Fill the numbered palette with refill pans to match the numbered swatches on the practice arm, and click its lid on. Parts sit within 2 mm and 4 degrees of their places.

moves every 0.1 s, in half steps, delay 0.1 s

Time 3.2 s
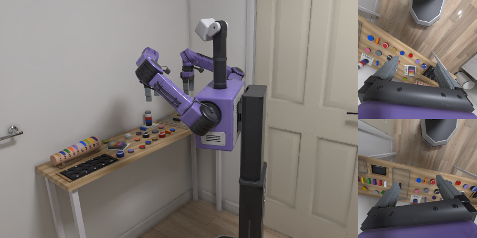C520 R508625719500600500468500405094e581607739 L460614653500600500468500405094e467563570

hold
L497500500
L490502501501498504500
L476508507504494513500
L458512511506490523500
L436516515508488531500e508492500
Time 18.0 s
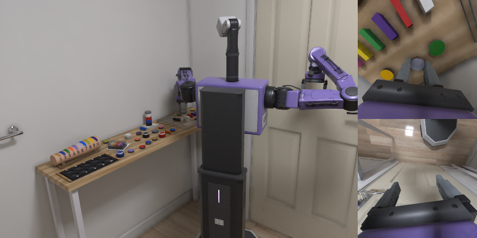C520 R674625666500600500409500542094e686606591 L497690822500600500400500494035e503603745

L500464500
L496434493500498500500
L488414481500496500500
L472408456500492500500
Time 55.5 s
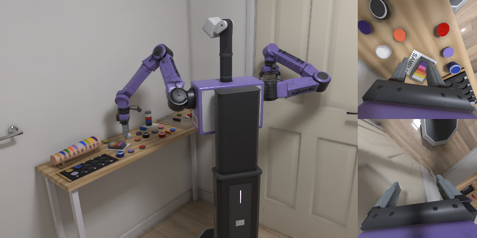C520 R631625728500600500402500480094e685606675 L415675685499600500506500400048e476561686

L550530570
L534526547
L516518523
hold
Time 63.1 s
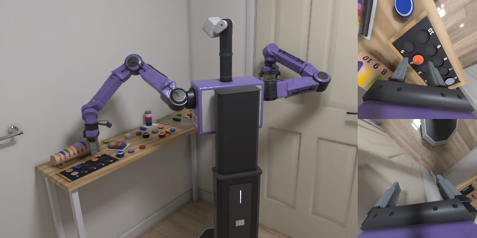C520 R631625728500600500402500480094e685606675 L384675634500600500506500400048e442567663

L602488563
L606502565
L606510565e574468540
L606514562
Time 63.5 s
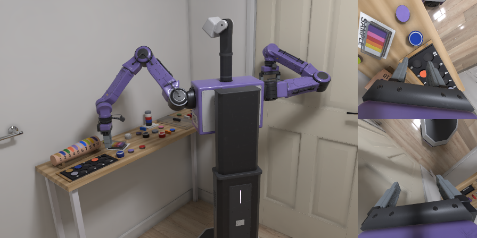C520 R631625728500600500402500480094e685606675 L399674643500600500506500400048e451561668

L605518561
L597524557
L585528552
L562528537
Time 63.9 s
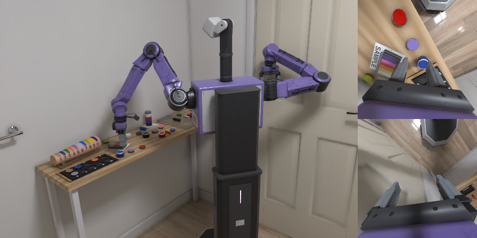C520 R631625728500600500402500480094e685606675 L416677653500600500506500400048e463557673

L540526524500500500500
L520518512
hold
hold
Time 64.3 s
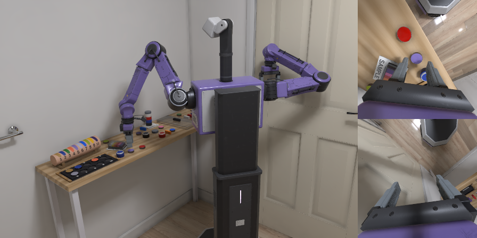C520 R631625728500600500402500480094e685606675 L423681658500600500506500400048e466556674

hold
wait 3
L498522501e481512505
L497542503
L497552503
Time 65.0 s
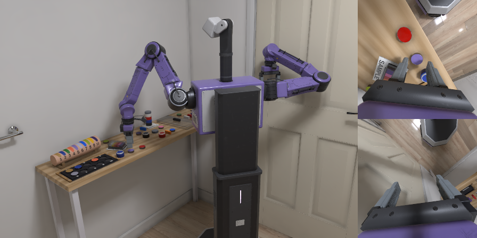C520 R631625728500600500402500480094e685606675 L423683658500600500506500400048e465556674

L496546501
L499530498
hold
hold
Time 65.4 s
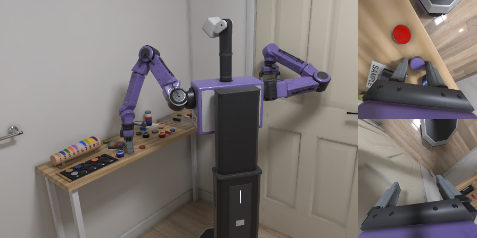C520 R631625728500600500402500480094e685606675 L422690658500600500506500400048e458560674

L501498502500500500482
hold
hold
hold
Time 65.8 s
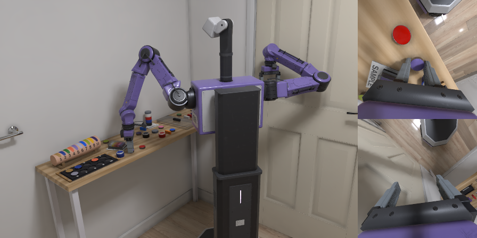C520 R631625728500600500402500480094e685606675 L422690658500600500506500400035e457560674

hold
L500500500500500500494
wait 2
L500484500
L499464498
L491436495
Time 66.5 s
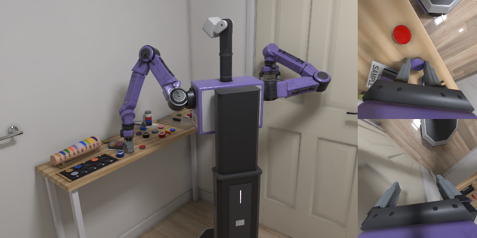C520 R631625728500600500402500480094e685606675 L422689658500600500506500400035e458560674

L477420488
L447426471
L416444455e482504491
L390466443e445520483
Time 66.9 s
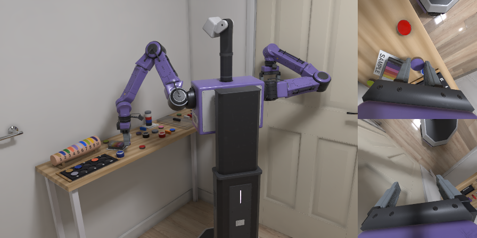C520 R631625728500600500402500480094e685606675 L415676654500600500506500400035e464556674

L379482439500500500500e427530478
L378494438e418538470
L385504440e415544467
L411532452
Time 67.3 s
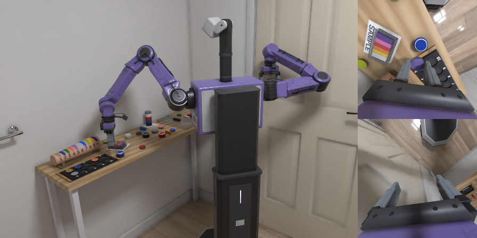C520 R631625728500600500402500480094e685606675 L397674645501600500506500400035e455560671

L439558467
L468566483
L485554494
L497532500
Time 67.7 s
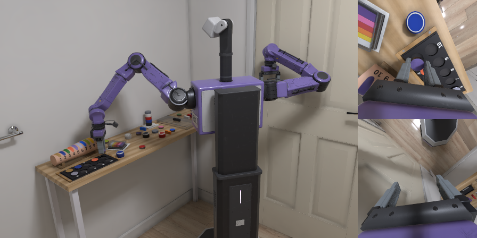C520 R631625728500600500402500480094e685606675 L387683639500600500506500400035e441569665

hold
hold
L501500502
hold
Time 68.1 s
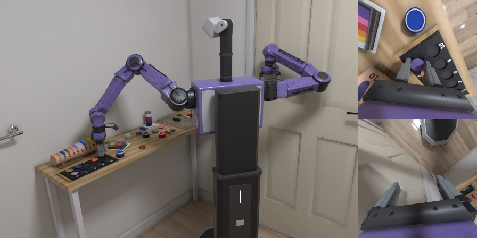C520 R631625728500600500402500480094e685606675 L387685640500600500506500400035e440570665

hold
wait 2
L500508500
L500516500
L500522500
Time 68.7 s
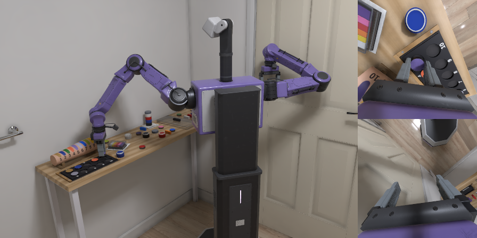C520 R631625728500600500402500480094e685606675 L387685640500600500506500400035e440570665

L500522500
L500516500
L500510500500500500510
L500504500500500500509
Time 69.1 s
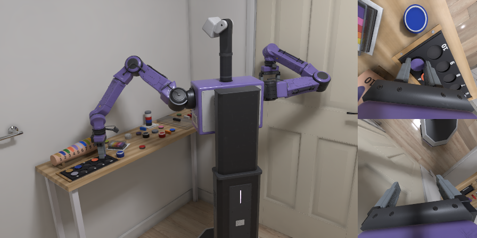C520 R631625728500600500402500480094e685606675 L387689640500600500506500400035e439572664

L500502500
hold
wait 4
L500482500
L500462500
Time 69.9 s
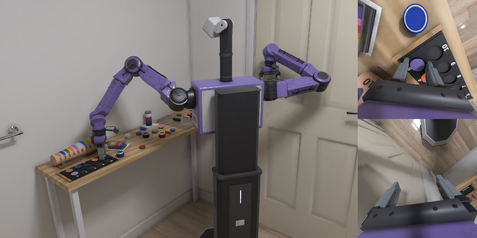C520 R631625728500600500402500480094e685606675 L387689640500600500506500400044e438572664

L507432505
L518416516500500500504e553456523
L544424541e572452537
L569444567e584456548
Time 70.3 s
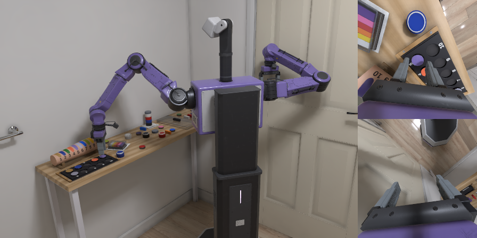C520 R631625728500600500402500480094e685606675 L388680641500600500506500400044e443567666

L588470588e591460550
L595482595e594466547
L599492597e595474543
L599496597e597480539
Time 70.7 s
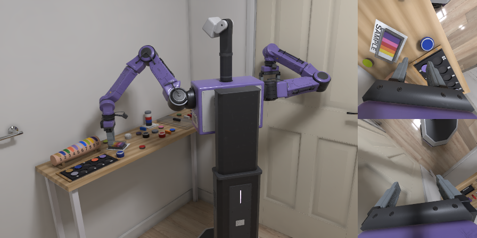C520 R631625728500600500402500480094e685606675 L400673653499600500506500400048e458560674

L599498597e596484535
L600500599e598488530
L600500599e599492525
L600502599e598496520
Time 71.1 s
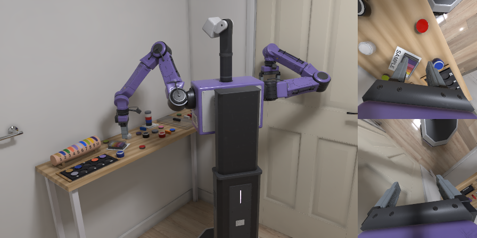C520 R631625728500600500402500480094e685606675 L417672670499600500506500400048e475557681

L600504599e597500516
L602506598e586498504
L600506599e565490488
L600506599e545482476
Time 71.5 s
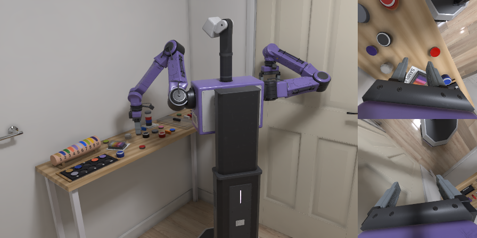C520 R631625728500600500402500480094e685606675 L434672687499600499506499400048e492557684

L599508600e528482474
L599510600e519486479
L599510600e511492485
L600512602e506498495
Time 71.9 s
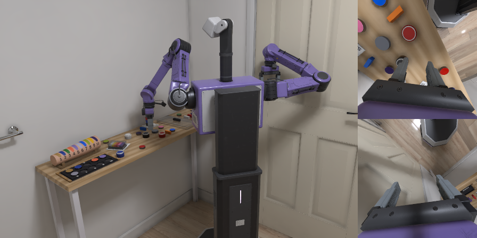C520 R631625728500600500402500480094e685606675 L450674703499600499506499400048e499554681

L600514602e501504504
L600516599e499510514
L592520592e497516521
L582524583e493520526
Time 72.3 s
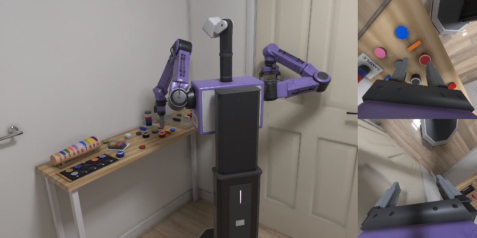C520 R631625728500600500402500480094e685606675 L468676721499600499506499400048e501556682

L562524563e486520524
L543524542e483516520
L521516522
hold
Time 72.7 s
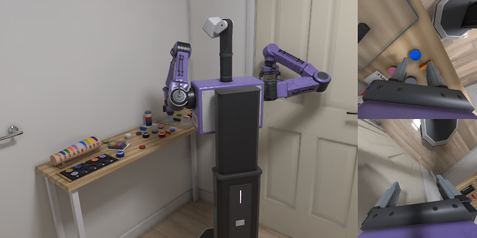C520 R631625728500600500402500480094e685606675 L478680731499600499506499400048e500558685

hold
hold
hold
hold
L500500500
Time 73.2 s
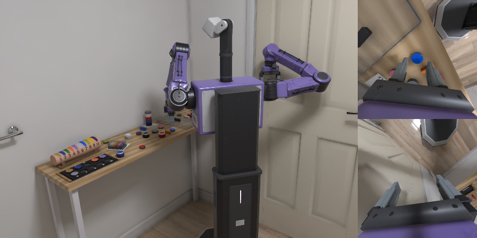C520 R631625728500600500402500480094e685607675 L479681732500600500506500400048e499559686

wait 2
L500522500
L500544500
L500556500
L498548501
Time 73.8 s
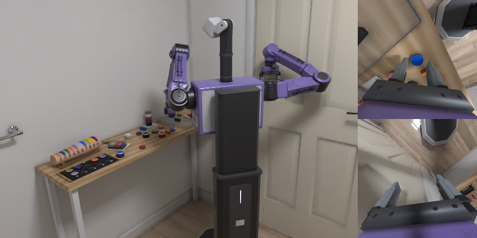C520 R631625728500600500402500480094e685607675 L479685732500600500506500400048e498560687

L498530501
hold
hold
L502498499502500499482
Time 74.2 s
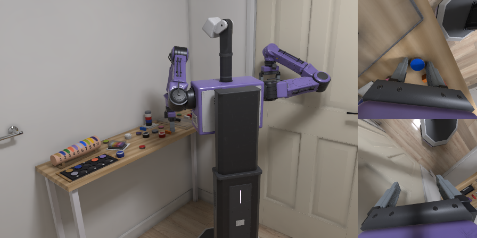C520 R631625728500600500402500480094e685607675 L479690732500600500506500400048e497564691

hold
L500500500500500500500
hold
hold
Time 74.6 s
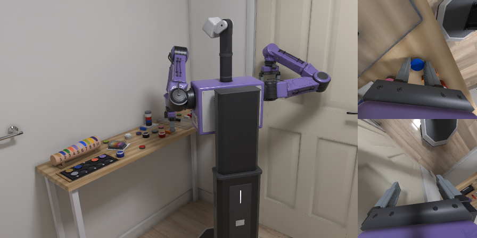C520 R631625728500600500402500480094e685607675 L479690732500600500506500400035e496564691

L500500500500500500493
L500500500500500500504
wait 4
L500482500
L497460497
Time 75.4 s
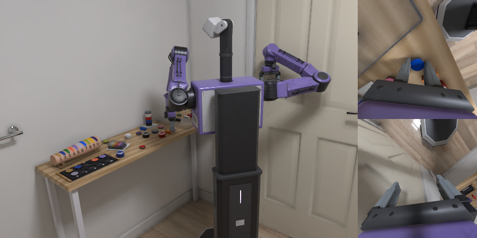C520 R631625728500600500402500480094e685607675 L479690732500600500506500400035e497564691

L490434488
L477420472
L454430445
L431452420
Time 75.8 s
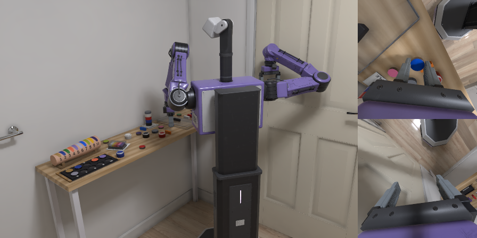C520 R631625728500600500402500480094e685607675 L477679730500600501506501400035e498558685

L416474398
L409486394
L407490390
L408492389
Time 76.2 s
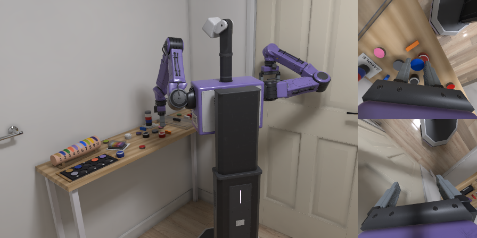C520 R631625728500600500402500480094e685607675 L463674714500600501506501400035e490550675

L408494389
L408494389
L407496390
L406496390
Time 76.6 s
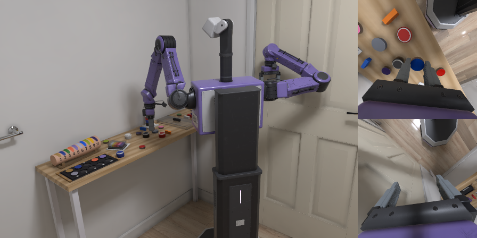C520 R631625728500600500402500480094e685607675 L448673695501600501506501400035e480547666

L406498390
L407498388
L407500388e454504460
L405500389e460508476
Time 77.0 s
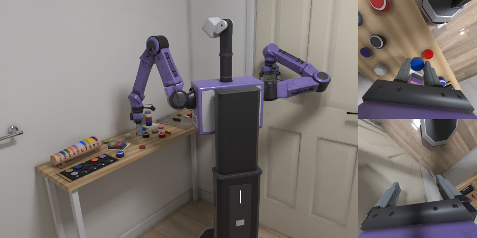C520 R631625728500600500402500480094e685607675 L431673674501600501506501400035e468546653

L405500389e462512492
L404500390e460518499
L404502387e454522501
L404502387e449528504
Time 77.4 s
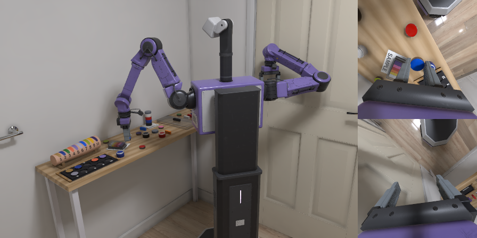C520 R631625728500600500402500480094e685606675 L417673658501600501506501400035e463547651

L404502387e444534508
L402504389e438540510
L402504389e435548510
L404506390e431556505
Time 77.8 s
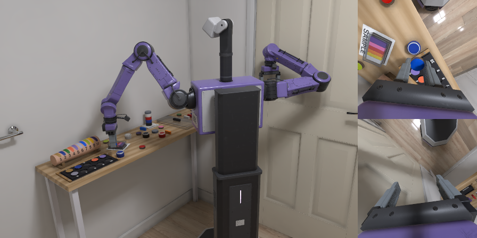C520 R631625728500600500402500480094e685606675 L402674640501600501506501400035e454552652

L405506389e429562496
L405508389e428564482
L405510389e429566465
L408514392e431574461
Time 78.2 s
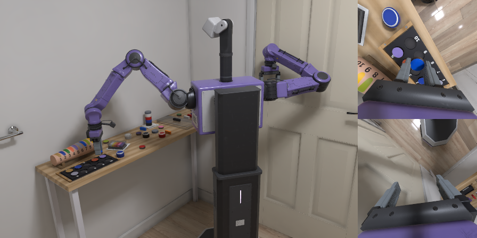C520 R631625728500600500402500480094e685607675 L386675621501600501506501400035e442562651

L418528404e436576457
L433542423e446574457
L456548450e461558465
L477544475
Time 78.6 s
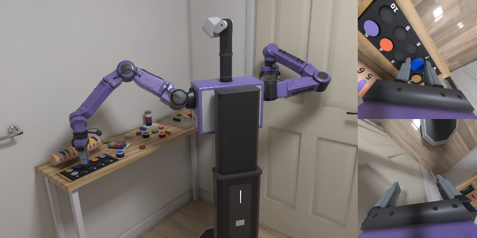C520 R631625728500600500402500480094e685606675 L373680605501600500506500400035e431575643

L491528492
L499512498
hold
hold
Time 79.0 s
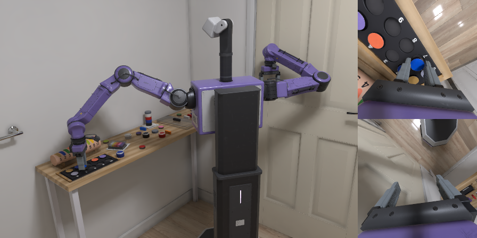C520 R631625728500600500402500480094e685606675 L371685603500600500506500400035e427580641

hold
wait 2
L500508500
L503516500
L503522500
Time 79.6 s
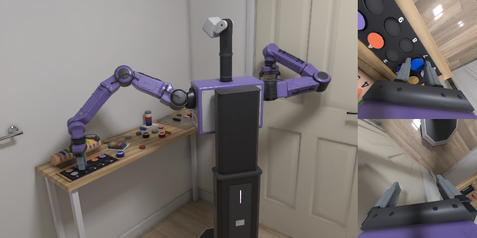C520 R631625728500600500402500480094e685606675 L371685603500600500506500400035e427580640

L502522499
L500518500
L500512500500500500510
L500506500500500500509
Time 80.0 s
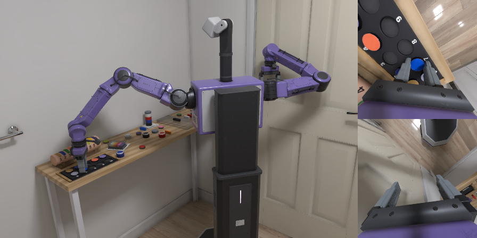C520 R631625728500600500402500480094e685606675 L371689603500600500506500400039e426582640

hold
hold
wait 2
L500482500
L501462504
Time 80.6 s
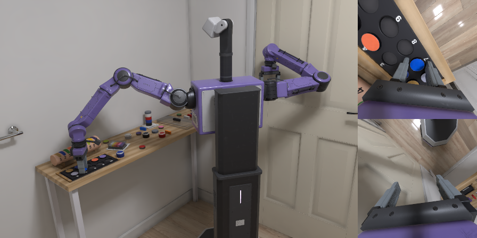C520 R631625728500600500402500480094e685606675 L371689603500600500506500400044e426582640

L502438522500502500500
L504424546501504502504
L508424582501508502500
L510432609500510503500
